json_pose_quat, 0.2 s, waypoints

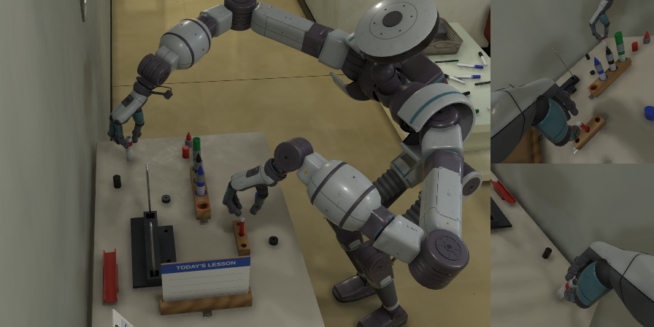R 891 -343 88, 0 0 -100, 99 14 0, 15, tips 22 39 153, 34 73 155, 9 75 154. L 692 154 134, 1 0 -100, -87 49 -1, 22, tips 21 -37 153, 34 -79 155, 9 -79 155. Base. Camera 1307 1384 1384, -35 -70 -62, -91 41 4
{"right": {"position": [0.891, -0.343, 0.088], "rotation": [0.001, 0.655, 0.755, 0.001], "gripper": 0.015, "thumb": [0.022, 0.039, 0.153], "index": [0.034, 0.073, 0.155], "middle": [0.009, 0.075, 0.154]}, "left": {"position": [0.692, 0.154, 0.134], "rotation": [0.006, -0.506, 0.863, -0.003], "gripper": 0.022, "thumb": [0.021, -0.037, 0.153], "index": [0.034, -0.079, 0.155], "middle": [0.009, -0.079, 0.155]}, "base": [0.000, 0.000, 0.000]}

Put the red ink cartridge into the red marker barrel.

{"right": {"position": [0.884, -0.323, 0.109], "rotation": [0.001, 0.647, 0.763, 0.002], "gripper": 0.000, "thumb": [0.023, 0.046, 0.151], "index": [0.033, 0.070, 0.154], "middle": [0.009, 0.071, 0.153]}, "left": {"position": [0.694, 0.152, 0.118], "thumb": [0.022, -0.036, 0.153], "index": [0.034, -0.079, 0.154]}}
